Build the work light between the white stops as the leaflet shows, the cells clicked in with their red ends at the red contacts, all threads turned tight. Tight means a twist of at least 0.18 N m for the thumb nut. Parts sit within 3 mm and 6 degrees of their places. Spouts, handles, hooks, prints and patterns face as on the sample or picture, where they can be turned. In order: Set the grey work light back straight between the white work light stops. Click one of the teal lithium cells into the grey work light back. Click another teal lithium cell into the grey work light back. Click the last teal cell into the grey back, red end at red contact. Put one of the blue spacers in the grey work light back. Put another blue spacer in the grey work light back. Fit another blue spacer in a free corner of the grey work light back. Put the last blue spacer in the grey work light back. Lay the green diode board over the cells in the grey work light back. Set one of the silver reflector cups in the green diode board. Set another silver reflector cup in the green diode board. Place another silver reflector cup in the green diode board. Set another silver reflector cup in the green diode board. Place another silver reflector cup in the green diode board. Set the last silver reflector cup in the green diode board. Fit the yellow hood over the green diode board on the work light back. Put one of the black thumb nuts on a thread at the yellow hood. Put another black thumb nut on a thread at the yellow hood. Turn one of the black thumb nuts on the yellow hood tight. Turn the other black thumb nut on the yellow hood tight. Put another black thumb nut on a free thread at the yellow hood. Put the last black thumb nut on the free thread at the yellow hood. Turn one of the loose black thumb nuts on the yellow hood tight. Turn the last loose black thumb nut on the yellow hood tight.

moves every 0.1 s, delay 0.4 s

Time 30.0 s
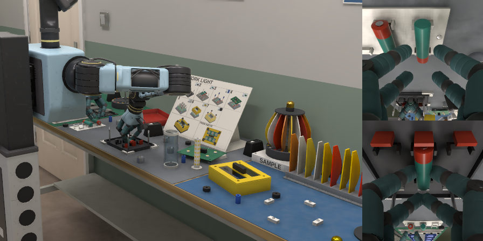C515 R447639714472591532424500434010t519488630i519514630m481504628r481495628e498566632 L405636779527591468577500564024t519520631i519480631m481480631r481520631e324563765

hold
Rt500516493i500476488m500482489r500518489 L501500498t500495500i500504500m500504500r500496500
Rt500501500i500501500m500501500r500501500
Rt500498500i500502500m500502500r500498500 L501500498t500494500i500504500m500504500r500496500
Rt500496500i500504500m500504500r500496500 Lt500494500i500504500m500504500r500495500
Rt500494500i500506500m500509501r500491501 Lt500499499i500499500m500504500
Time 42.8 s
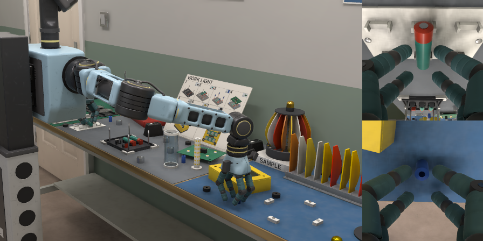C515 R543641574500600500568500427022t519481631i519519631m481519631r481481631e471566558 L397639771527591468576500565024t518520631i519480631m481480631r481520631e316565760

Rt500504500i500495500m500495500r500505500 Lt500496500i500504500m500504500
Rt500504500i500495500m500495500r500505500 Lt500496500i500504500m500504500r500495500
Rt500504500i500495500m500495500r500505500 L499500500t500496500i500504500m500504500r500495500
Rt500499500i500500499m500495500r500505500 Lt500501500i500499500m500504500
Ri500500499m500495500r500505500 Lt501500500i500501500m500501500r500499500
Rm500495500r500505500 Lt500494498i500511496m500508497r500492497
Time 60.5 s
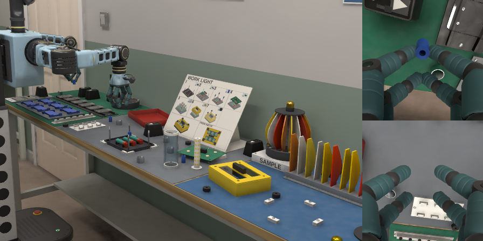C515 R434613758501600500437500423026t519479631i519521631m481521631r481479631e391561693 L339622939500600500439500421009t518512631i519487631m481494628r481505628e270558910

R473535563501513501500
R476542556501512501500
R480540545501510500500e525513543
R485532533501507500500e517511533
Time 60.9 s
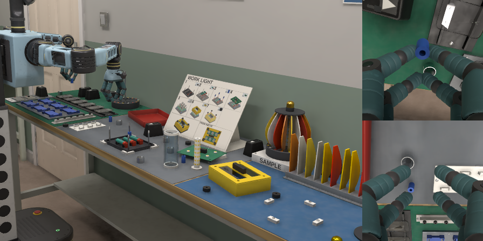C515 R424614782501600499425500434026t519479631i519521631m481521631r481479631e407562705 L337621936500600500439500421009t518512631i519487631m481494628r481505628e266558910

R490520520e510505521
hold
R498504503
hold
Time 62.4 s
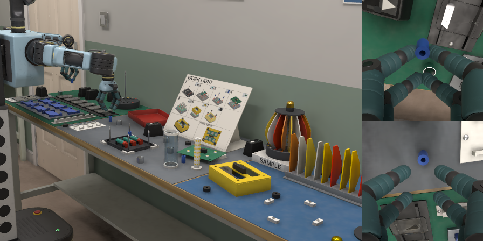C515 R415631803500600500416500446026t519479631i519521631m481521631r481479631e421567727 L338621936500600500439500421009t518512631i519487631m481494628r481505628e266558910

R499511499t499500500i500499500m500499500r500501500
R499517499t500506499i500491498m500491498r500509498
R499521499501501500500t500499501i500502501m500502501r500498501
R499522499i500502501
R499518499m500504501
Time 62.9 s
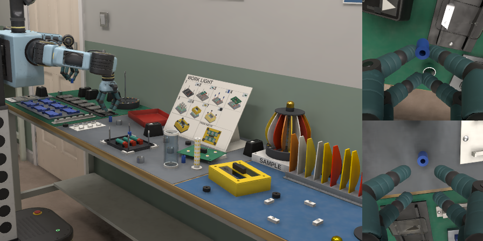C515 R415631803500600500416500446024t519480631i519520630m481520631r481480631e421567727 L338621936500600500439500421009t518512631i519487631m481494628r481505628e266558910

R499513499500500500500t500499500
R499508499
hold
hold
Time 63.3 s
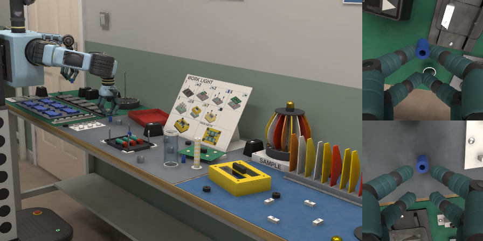C515 R415637803500600500415500447020t519481631i519517630m481517631r481483630e421569727 L338621936500600500439500421009t518512631i519487631m481494628r481505628e266558910

hold
hold
Rt500505500i500495500m500495500r500505500
hold
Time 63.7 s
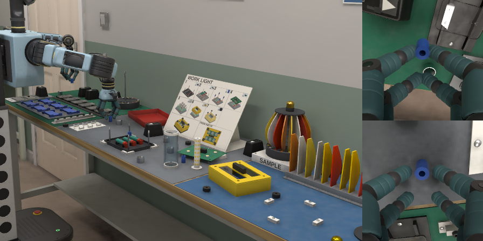C515 R415641803500600500415500447022t519480631i519519631m481519631r481481631e421570728 L338621936500600500439500421009t518512631i519487631m481494628r481505628e266558910

Rt500505500m500495500r500505500
Rt500505500i500495500m500495500r500505500
Rt500501500i500500501m500495500r500505500
Rt500499500i500501500m500495500r500505500
Ri500500499m500495500r500505500
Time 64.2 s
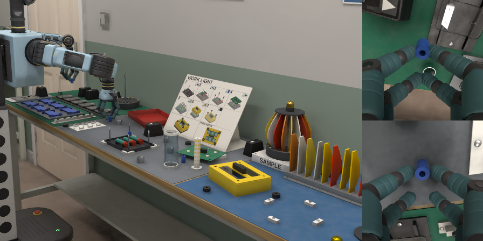C515 R415641803500600500415500447015t519484631i519515631m481515631r481484631e421571728 L338621936500600500439500421009t518512631i519487631m481494628r481505628e266558910

Rm500495500r500505500
Rm500495500r500505500
R500498499t500504499i500495499m500496499r500504499
R500492499t500510496i500486495m500488494r500512494
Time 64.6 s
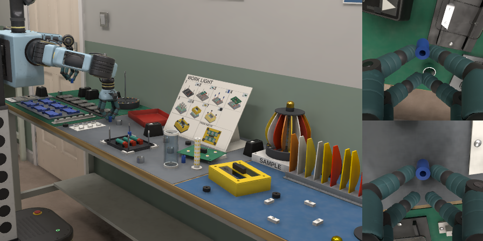C515 R415641803500600500415500447015t519485631i519516632m481510631r481490631e421571728 L338621936500600500439500421009t518512631i519487631m481494628r481505628e266558910

R500484498t500516493i500478490m500480488r500520488
R500473490t500516492i500476488m500478486r500522486
R502464480500501500500t500515493m500479487r500521487
R504458463500503500500t500514494
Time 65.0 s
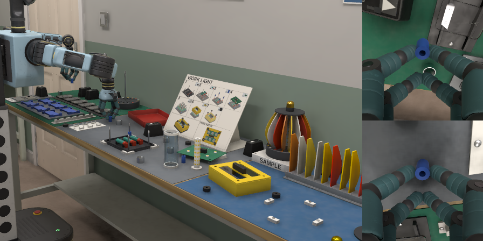C515 R415641803500600500415500447013t519486631i519514631m481507631r481493631e421571728 L338621936500600500439500421009t518512631i519487631m481494628r481505628e266558910

R506455449500504500500i500476488
R507460437500504500500 Li500525487
R508467431500505500500
R509477426499505500500
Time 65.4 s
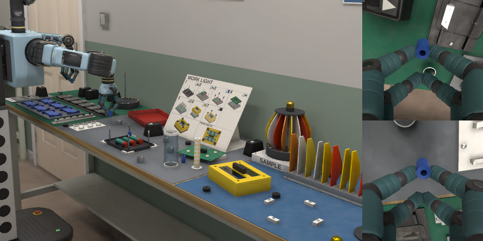C515 R416632799500600500415500447009t519488630i519513631m481505630r481495630e419568724 L338621936500600500439500421009t518512631i519487631m481494628r481505628e266558910

R509486423499505500500e434493450
R509494421499505501500 Le501498500
R508498420499506501500
R509501420499506500500e433496475
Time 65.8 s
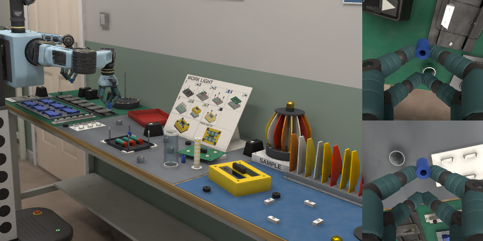C515 R419619779501600501412501452009t519488630i519513631m481505630r481495630e407562706 L338621936500600500439500421009t518512631i519487631m481494628r481505628e266558910

R509504420499506500500e436498481
R509507421499505500500e446498489
R508509424499505500500e454498493
R507508436499504500500e466499496
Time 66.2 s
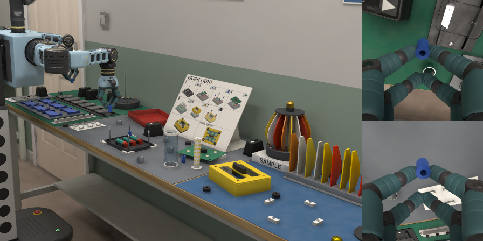C515 R423617754500600501410500457009t519488630i519513631m481505630r481495630e385560690 L338621936500600500439500421009t518512631i519487631m481494628r481505628e266558910

R505507450499503500500
R503505469
R501503484
R500501493499501499500t500511496i500479490m500483490r500517490
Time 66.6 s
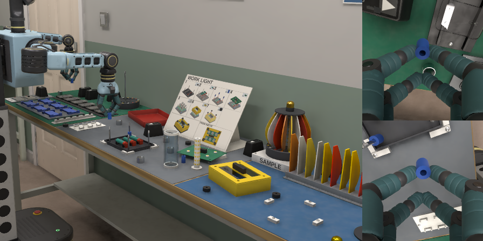C515 R426619730500600501407500463009t519488630i519513631m481505630r481495630e366559684 L338621936500600500439500421009t518512631i519487631m481494628r481505628e266557910

Rt500506499i500486494m500489495r500511495
Rt500505499i500489495m500492496r500508496
hold
R499501500
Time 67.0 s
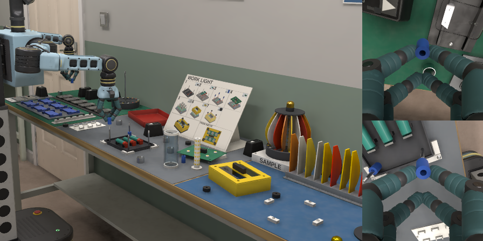C515 R428621720500600501407500464009t519488630i519513631m481505630r481495630e361559684 L338621936500600500439500421009t518512631i519487631m481494628r481505628e267557910

R498503502499500500500i500490496
R498505502
R499507501
R499509500
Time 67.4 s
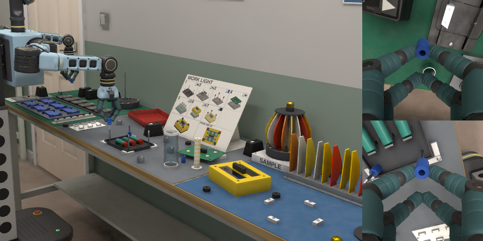C515 R428621719500600500406500465010t519486631i519513630m481506630r481494630e360559684 L338621936500600500439500421009t518512631i519487631m481494628r481505628e266557910

R499510500
R499515500
R499523500
R499528499e507503501
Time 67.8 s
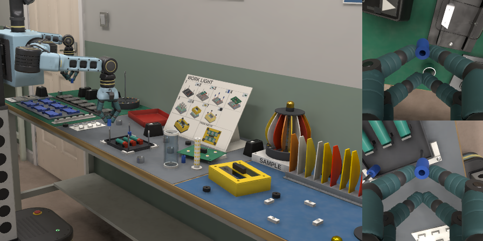C515 R428623720500600499406500465010t519486631i519513630m481506630r481494630e361559684 L338621936500600500439500421009t518512631i519487631m481494628r481505628e266557910

R499530499t500509496i500487494m500489494r500512494e506503500
R499527499t500510496i500485494m500486493r500514493e505505500
R499522499t500512495i500483492m500484491r500516491
R499516499t500513495i500480491m500482490r500518490
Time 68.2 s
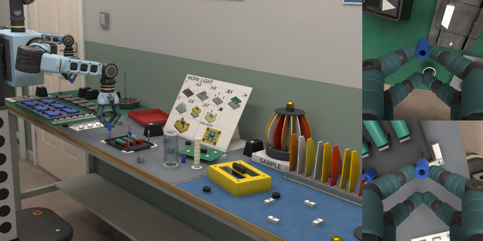C515 R428629720500600499406500465010t519486631i519513630m481506630r481494630e362559684 L338621936500600500439500421009t518512631i519487631m481494628r481505628e266557910

R499511499t500514494i500478489m500480488r500520488
R499507499t500515493i500477488m500479487r500521487
Rm500479488r500521488
hold
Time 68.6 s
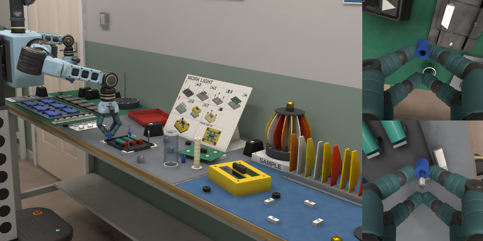C515 R428637720500600499406500465009t518487631i519512630m481505630r481494630e364560684 L338621936500600500439500421009t518512631i519487631m481494628r481505628e266558910

hold
hold
Rt500507497i500488495m500489495r500511495
Rt500499500i500501500m500500499r500499500
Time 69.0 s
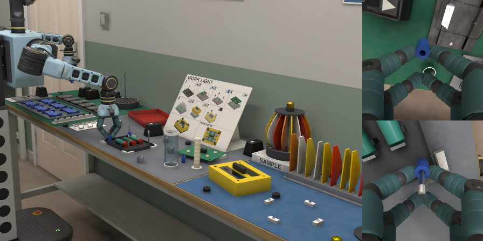C515 R428640720500600499406500465008t518487630i519512630m481505630r481495630e365560684 L338621936500600500439500421009t518512631i519487631m481494628r481505628e266558910

Rt500498500i500502500m500502500r500498500
Rt500497500i500504500m500504500r500496500
Rt500490500i500510500m500514500r500486500
Rt500481500i500519500m500521501r500479501
Rt500487500i500513500
R499498500t500495500m500512500r500488500
R499492500i500502500m500506500
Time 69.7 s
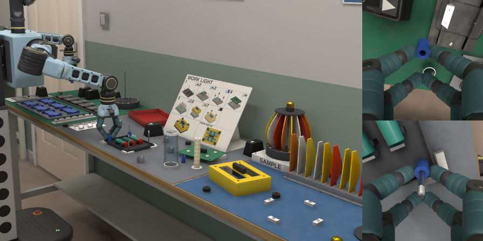C515 R428640720500600499406500465014t518484631i519515630m481508630r481492630e364560684 L338621936500600500439500421009t518512631i519487631m481494628r481505628e266558910

R499483501500499500500
R499471509500495500500
R499461519500491501500
R499453533500484501500e511501501
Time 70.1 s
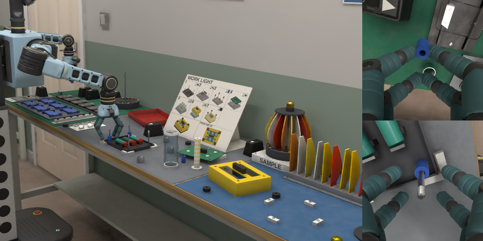C515 R428640720500600499406500465044t518469631i519529631m481527631r481473631e364560684 L338621936500600500439500421009t518512631i519487631m481494628r481505628e266558910

R498448545501479500500e518502502
R498445553501475500500e529506504
R497445557501472500500
R497449560500470500500 L499500499500500499500
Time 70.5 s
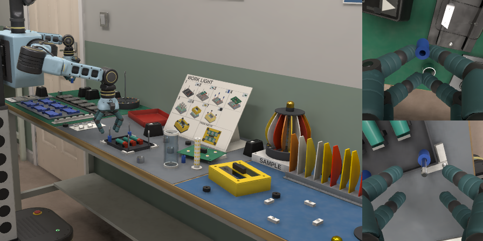C515 R427632722500600499408500461043t518470631i519530631m481530631r481470631e364559684 L338621936500600500439500421009t518512631i519487631m481494628r481505628e266558910

R498455563500469501500
R498466568500466501500
R498477572501465501500
R498487575501463500500 L499499500
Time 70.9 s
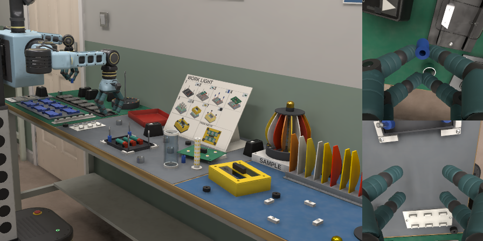C515 R427614738500600500421500439043t518470631i519530631m481530631r481470631e372560685 L338621936500600500439500421009t518512631i519487631m481494628r481505628e266557910

R499493576501463500500
R499497577501462500500
R500499577501462500500
R500500577502462500500
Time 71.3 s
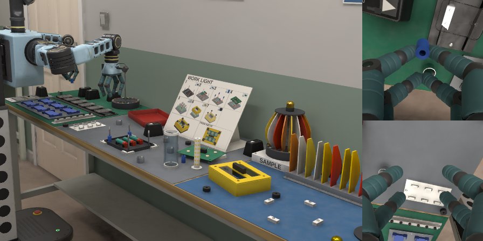C515 R426602760500600499448499415043t518470631i519530631m481530631r481470631e392560693 L338621936500600500439500421009t518512631i519487631m481494628r481505628e266557910

R501500577502462500500e540500570 Le501501500
R502500577502462500500
R503499577501462500500
R504499577501462499500
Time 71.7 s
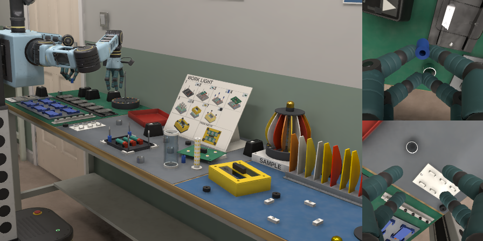C515 R426601784500600499488499401043t518470631i519530631m481530631r481470631e412560711 L338621936500600500439500421009t518512631i519487631m481494628r481505628e266557910

R504499577501462499500
R505500576502463499500
R504500573502464500500
R504500562501470499500
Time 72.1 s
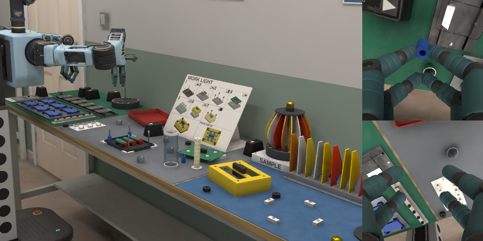C515 R427601809499600499530500405043t518470631i519530631m481530631r481470631e423561734 L338621936500600500439500421009t518512631i519487631m481494628r481505628e266558910

R503500548501476499500 Lt500486494i500525486
R502499529501485499500
R501499514
hold
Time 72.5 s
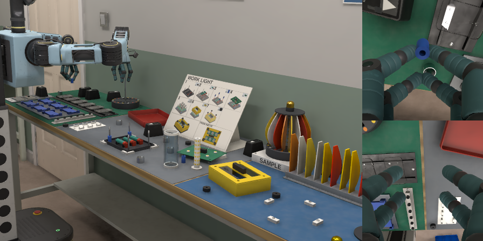C515 R428600834499600499566500425043t518470631i519530631m481530631r481470631e425560759 L338621936500600500439500421009t518512631i519487631m481494628r481505628e266558910

hold
R500500499
hold
B500499500
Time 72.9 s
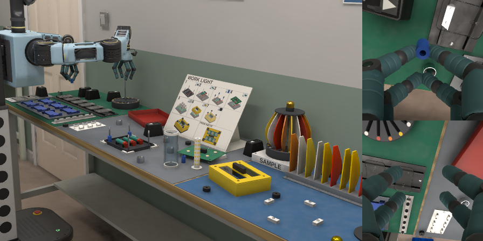C515 R428600847499600499580500440043t518470631i519530631m481530631r481470631e423559772 L338621936500600500439500421009t518512631i519488631m481494628r481505628e266558910

B499495500
B497489500
B496484500
R500499496501500500500 B494478500
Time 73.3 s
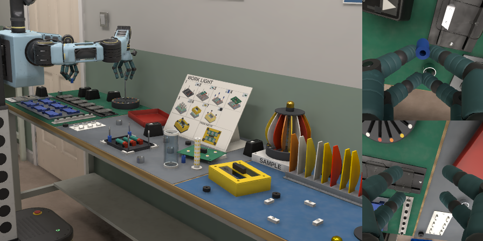C515 R429600847499600500581500441043t518470631i519530631m481530631r481470631e423559772 L338621936500600500439500421009t518512631i519488631m481494628r481505628e266558910

B493473501
B492468501
R500500498 B491464500
B489459500
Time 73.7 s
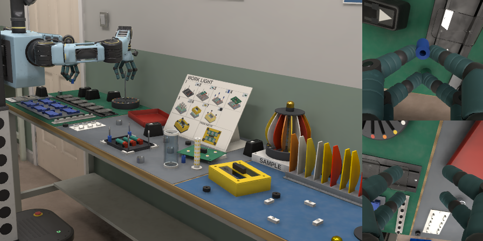C515 R431600842499600500581500441043t518470631i519530631m481530631r481470631e425559768 L340621931500600500439500421009t518512631i519488631m481494628r481505628e267558906

B488454501
B488450501
B487446501
B485443501
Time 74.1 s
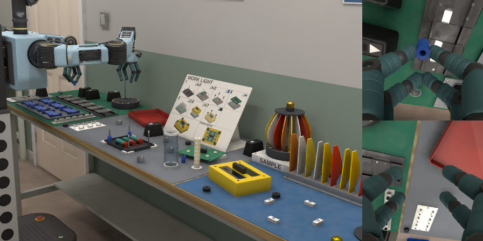C515 R437600829500600500581500441043t518470631i519530631m481530631r481470631e431559755 L346621918500600500439500421009t518512631i519488631m481494628r481505628e273558893

B484440501
B484437501
B484434501
B483432501
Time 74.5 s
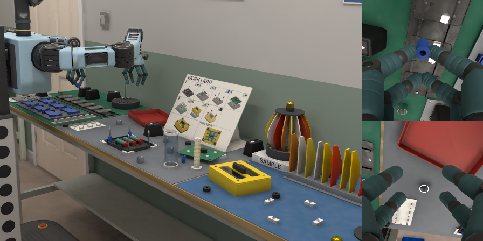C515 R448601808500600500581501441043t518470631i519530631m481530631r481470631e441559735 L356621897500600500439500421009t518512631i519488631m481494628r481505628e283558873

B483431501
B482430501
R499499499 B482429501
B482429501
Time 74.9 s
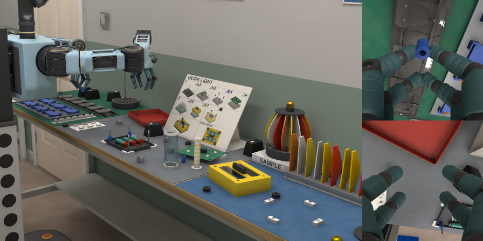C515 R460600782500600500581500442043t518470631i519530631m481530631r481470631e454559710 L368621871501600500440500420009t518512631i519488631m481494628r481505628e295558847

B482429501
B482430501
B483431501
B483432501
